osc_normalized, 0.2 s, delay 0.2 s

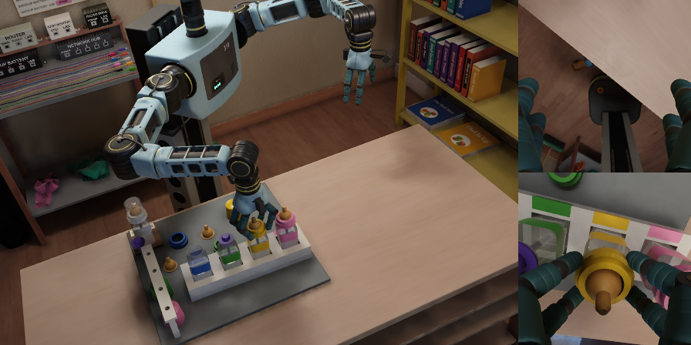R 447 -442 147, 1 0 -100, 48 88 0, 36, tips 19 -26 130, 19 26 131, -19 26 130, -19 -26 130. L 539 92 254, 0 0 -100, 0 -100 0, 112, tips 19 66 131, 19 -66 131, -19 -66 131, -19 66 131. Base. Camera 977 -1212 1107, -41 64 -64, 88 45 -11

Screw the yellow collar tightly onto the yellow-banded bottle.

[0.001, 0.000, 0.014, -0.005, 0.002, -0.080, 0.60, 0.002, -0.057, 0.012, -0.006, 0.091, 0.028, -0.006, 0.088, 0.028, -0.006, -0.091, 0.028, 0.000, 0.000, 0.000, 0.000, 0.000, 0.000, -1.00, 0.000, 0.000, 0.000, 0.000, 0.000, 0.000, 0.000, 0.000, 0.000, 0.000, 0.000, 0.000, 0.000, 0.000, 0.000]
